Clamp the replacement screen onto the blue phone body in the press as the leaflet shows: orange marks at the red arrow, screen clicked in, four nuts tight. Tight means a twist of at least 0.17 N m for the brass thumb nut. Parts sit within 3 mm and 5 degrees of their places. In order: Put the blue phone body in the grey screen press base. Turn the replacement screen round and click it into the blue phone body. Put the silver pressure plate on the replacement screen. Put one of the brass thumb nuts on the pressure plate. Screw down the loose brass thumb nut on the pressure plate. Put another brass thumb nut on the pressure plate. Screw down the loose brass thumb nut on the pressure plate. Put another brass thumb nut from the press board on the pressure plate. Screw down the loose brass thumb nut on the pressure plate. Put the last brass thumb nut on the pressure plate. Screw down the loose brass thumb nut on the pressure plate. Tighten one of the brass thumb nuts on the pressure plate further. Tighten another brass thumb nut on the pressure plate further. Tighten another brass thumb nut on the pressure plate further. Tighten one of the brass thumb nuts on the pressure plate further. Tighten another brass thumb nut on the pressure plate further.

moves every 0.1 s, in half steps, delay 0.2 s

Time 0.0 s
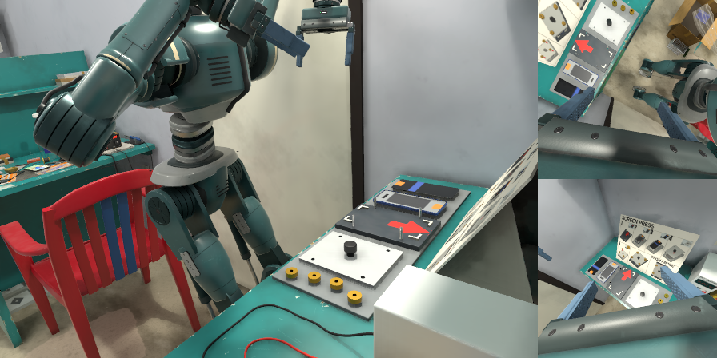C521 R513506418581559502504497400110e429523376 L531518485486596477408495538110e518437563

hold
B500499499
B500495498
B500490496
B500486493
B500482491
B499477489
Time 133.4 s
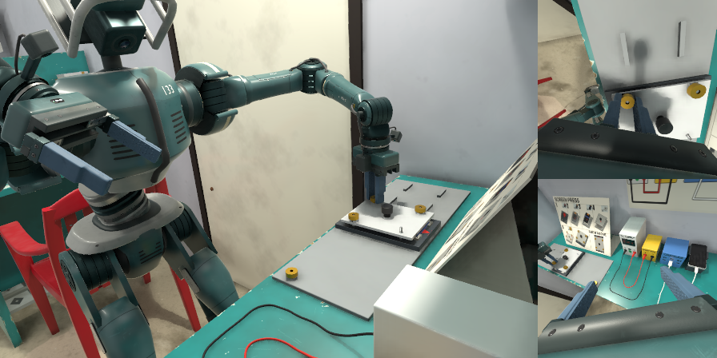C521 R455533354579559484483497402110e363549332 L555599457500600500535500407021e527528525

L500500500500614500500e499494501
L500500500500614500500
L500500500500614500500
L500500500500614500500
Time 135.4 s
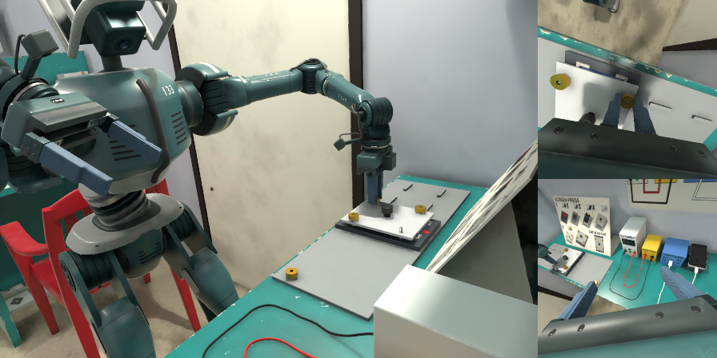C521 R455533354579559484483497402110e364549332 L555599457500600500566500576021e527528525

hold
L500500500500500500514
L500500500500500500509
hold
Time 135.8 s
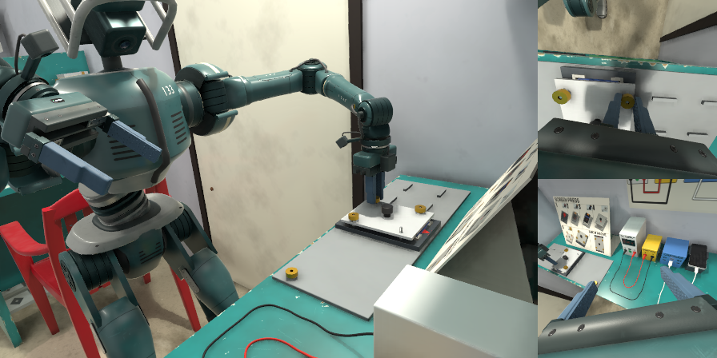C521 R455533354579559484483497402110e364549332 L555599457500600500576500565021e527528525

hold
L500500500500496500500
L500500500500462500500
L500500500500418500500
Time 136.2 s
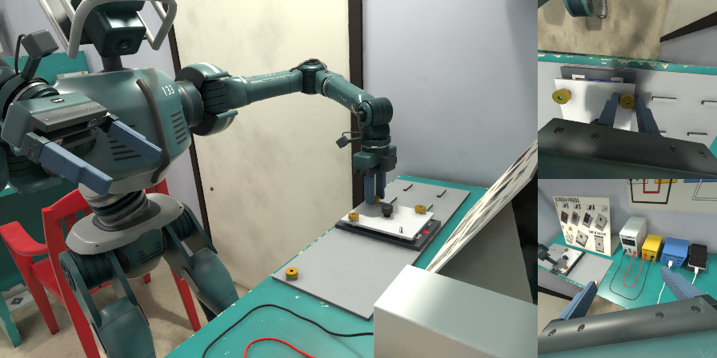C521 R455533354579559484483497402110e364549332 L555599457500600500576500565030e527528525

L500500500500392500500
L500500500500386500500
L500500500500386500500e500496500
L500500500500386500500
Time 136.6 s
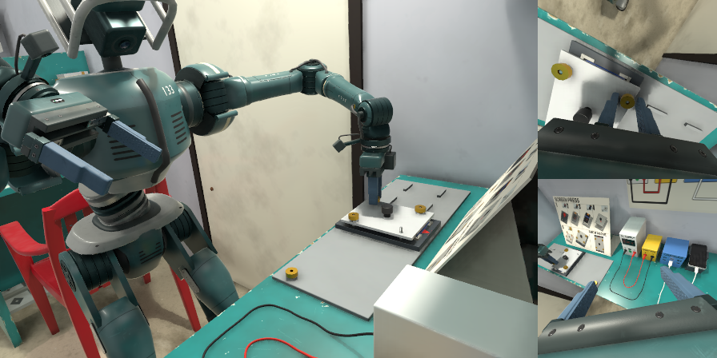C521 R455533354579559484483497402110e364549332 L555599457500600500535500594030e527529525

L500500500500386500500
L500502500500386500500
L500500500500386500500e499496501
L500500500500386500500
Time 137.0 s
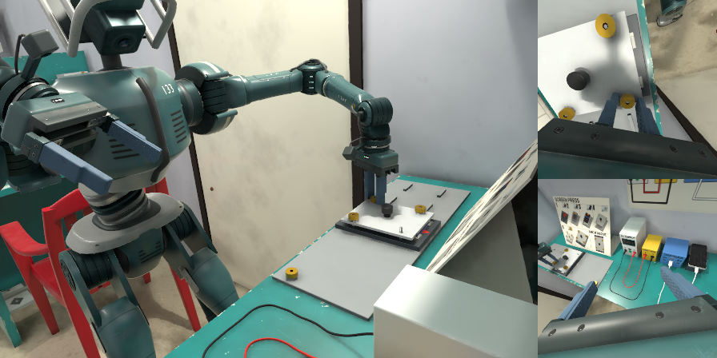C521 R455533354579559484483497402110e363549332 L555599457500600500453500588030e527529525

L499498499500386500500
L500500500500386500500
L500500500500386500500e499494501
L500500500500386500500
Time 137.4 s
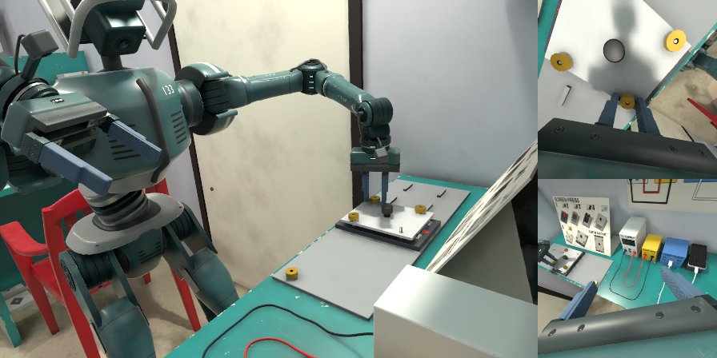C521 R455533354579559484483497402110e364549332 L555599457500600500403500523030e527529525

L500500500500386500500
L500500500500386500500
L500500500500386500500
L500500500500388500500
